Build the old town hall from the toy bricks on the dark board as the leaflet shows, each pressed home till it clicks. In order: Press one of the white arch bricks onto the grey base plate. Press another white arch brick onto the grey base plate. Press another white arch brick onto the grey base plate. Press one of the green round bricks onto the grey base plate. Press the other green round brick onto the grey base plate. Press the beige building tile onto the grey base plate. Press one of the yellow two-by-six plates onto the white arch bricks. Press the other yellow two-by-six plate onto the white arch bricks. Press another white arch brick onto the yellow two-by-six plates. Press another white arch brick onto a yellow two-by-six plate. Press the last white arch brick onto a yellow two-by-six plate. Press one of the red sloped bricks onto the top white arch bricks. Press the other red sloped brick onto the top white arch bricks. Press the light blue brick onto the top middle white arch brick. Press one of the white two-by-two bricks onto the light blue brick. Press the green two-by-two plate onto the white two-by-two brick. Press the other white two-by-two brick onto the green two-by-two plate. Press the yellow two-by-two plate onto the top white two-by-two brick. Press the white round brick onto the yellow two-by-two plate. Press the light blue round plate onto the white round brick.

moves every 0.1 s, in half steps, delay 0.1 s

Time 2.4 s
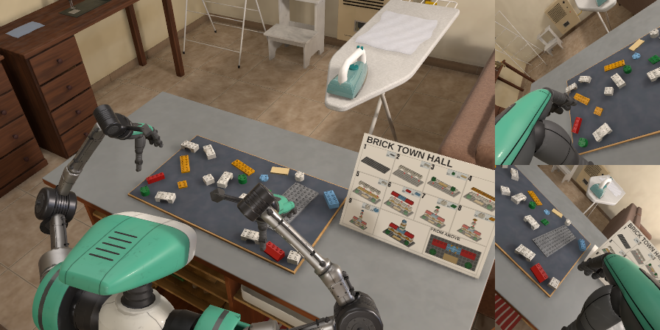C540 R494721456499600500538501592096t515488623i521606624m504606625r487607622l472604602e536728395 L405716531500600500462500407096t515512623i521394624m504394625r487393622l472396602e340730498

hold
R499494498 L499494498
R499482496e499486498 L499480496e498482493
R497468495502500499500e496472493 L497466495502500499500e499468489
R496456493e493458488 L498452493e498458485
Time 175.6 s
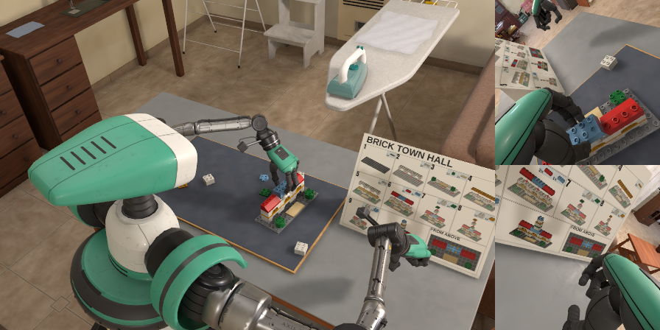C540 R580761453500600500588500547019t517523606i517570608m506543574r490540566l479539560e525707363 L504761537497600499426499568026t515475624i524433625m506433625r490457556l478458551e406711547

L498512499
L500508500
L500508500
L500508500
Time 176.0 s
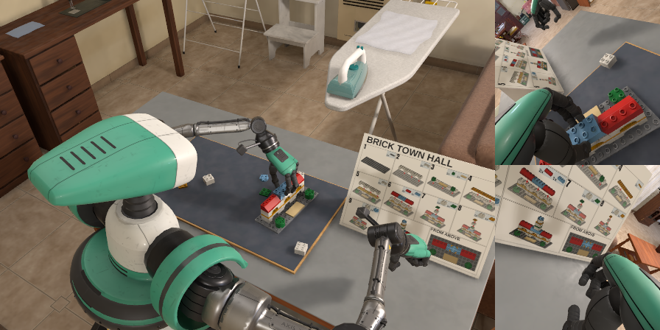C540 R580761453500600500588500547019t517523606i517570608m506543574r490540566l479539560e525707363 L504763537499600499426500568026t515475624i524433625m506433625r490457556l478458551e405712547

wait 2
Lt501477493i499511497m500511496
L498506499t502470489i498515495m500515494
L498512499t502469488
L498518499t502468488i498516495m499516494
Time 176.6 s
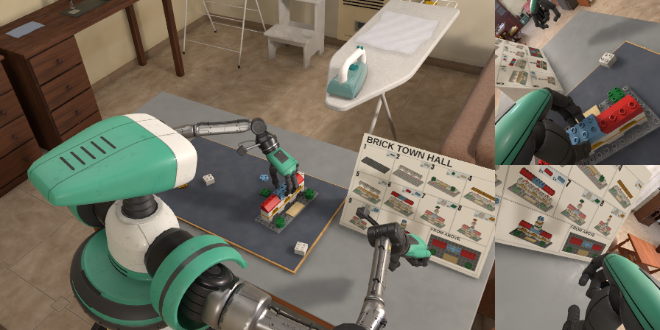C540 R580761453500600500588500547019t517523606i517570608m506543574r490540566l479539560e525707363 L504764537499600499426500567026t515474624i524433625m507434625r490457556l478458551e405712547

L498522499
L498526501
L499532502
L499534502t504469488
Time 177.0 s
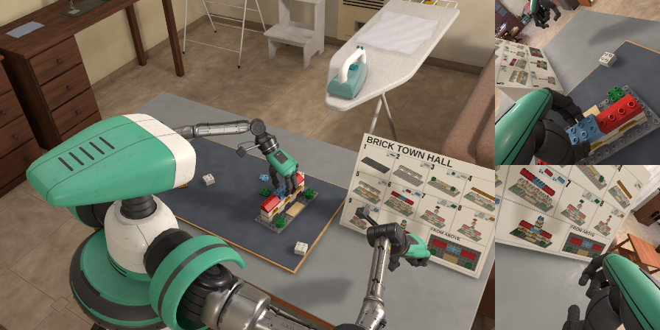C540 R579761453500600500588500547019t517523606i517570608m506543574r490540566l479539560e525707363 L504764537500600499426500567025t515474624i523433625m506434625r490457556l478458551e405713547

L498530501
L498534501
L498536501
L498536501
L498538501
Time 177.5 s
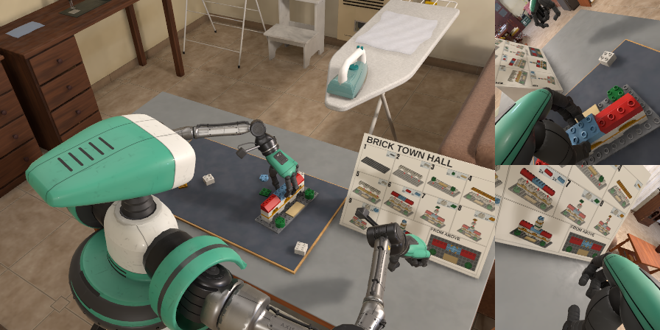C540 R579761453500600500588500547019t517523606i517570608m506543574r490540566l479539560e525707363 L504765537500600499426501567025t515474623i524434625m506434624r490457556l478458551e405713547

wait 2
L496518501499500502500t502475493i499511497m499512496
L496504501500500500500t501491498i500504499m500504499
L496502501t500501500i500499500m501500500
L496502501t500501500m500499500
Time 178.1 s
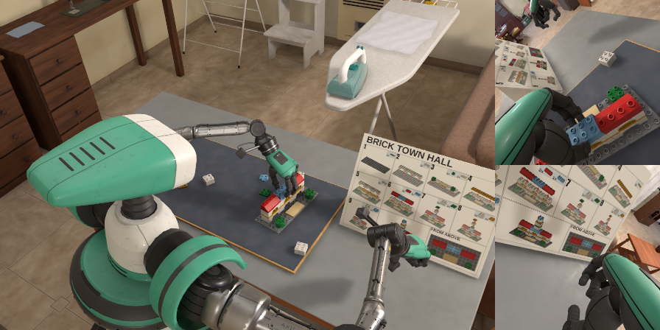C540 R580761453500600500588500547019t517523606i517570608m506543574r490540566l479539560e525708363 L504765537501600499426501567026t515475624i524434625m506434625r490457556l478458551e404713547

Lt500502500i500499500m500499500
L498500501t500501500
L498486499t500504500i500497500m500497500
L495470503500502500500t500505500i500493500m500492500r500502504l501502502
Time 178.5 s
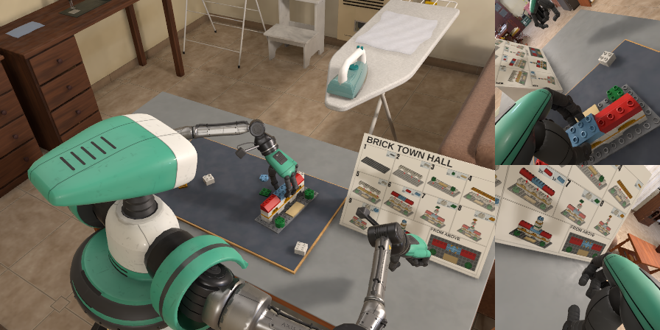C540 R580761453500600500588500547019t517523606i517570608m506543574r490540566l479539560e525707363 L503765537500600499426501567031t515477624i524431625m506431625r490457556l478458551e404713547

L475458513500504500500i500492500m500491500r500501503l501503503
L450458527500508500500i500496500m500495500r500502507l500502505
L425474540500510500500m500499500r500500504
L411490546500512500500m500501500r500500502l500500502e432488511
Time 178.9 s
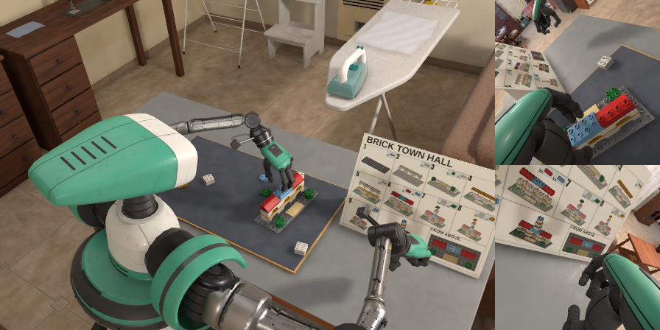C540 R580761453500600500588500547019t517523606i517570608m506543574r490540566l479539560e525707363 L498758540501600500428501570043t515482624i524423625m506423625r490459560l479461554e399711549

L406506549499514502500r500500502l501500502e429490506
L406512549499516502500e434492503
L406518549499514502500
L405520551499514502500r500500502l500500502
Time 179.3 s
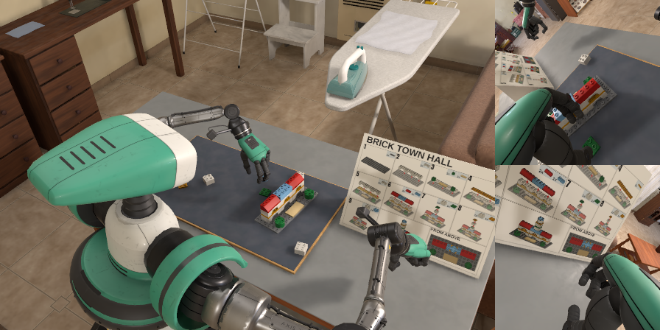C540 R580761453500600500588500547019t517523606i517570608m506543574r490540566l479539560e525707363 L479757550501600500435501576043t515482624i524424625m506424625r490459564l479461558e385709550

L405520551500514500500
L406524549500514500500r500501501
L408528547501514502500r500501501
L411528546501514502500
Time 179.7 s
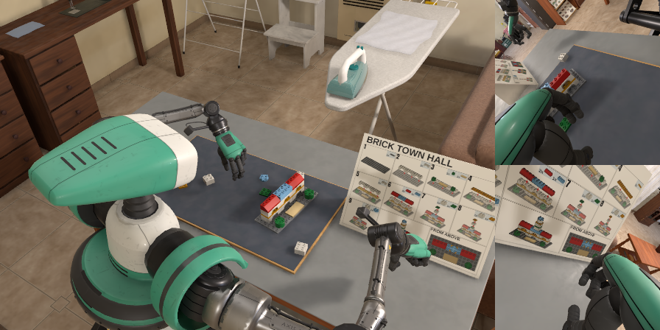C540 R580761453500600500588500547019t517523606i517570608m506543574r490540566l479539560e525708363 L459762560501600500443501582043t515482624i524424625m506424625r490459565l479461559e372708549

L420528544499512502500
L430526537499510502500
L453524525
L471522514502504501500
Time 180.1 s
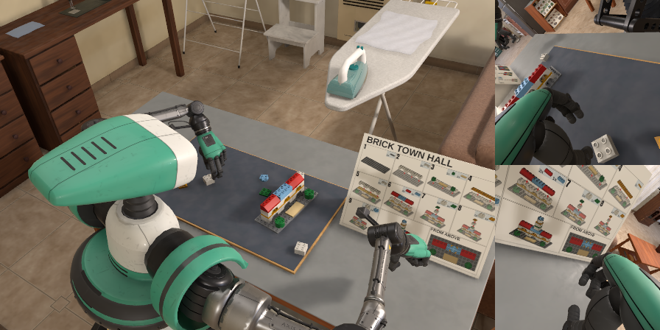C540 R580761453500600500588500547019t517523606i517570608m506543574r490540566l479539560e525708363 L442768569501600500451500587043t515482624i524424625m506424625r490460566l479461559e365708547

L488514507
hold
hold
L500500500
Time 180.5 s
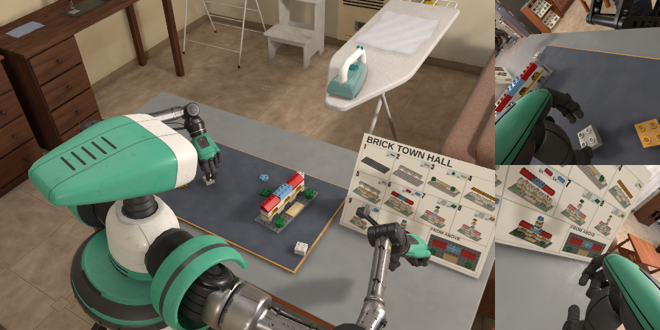C540 R580761453500600500588500547019t517523606i517570608m506543574r490540566l479539560e525708363 L438771571500600501452500588043t515482624i524424625m506424625r490460566l479461559e364708547

hold
L501502504498502501500
L504506507498504501500
L505514506
L501520502e508500502
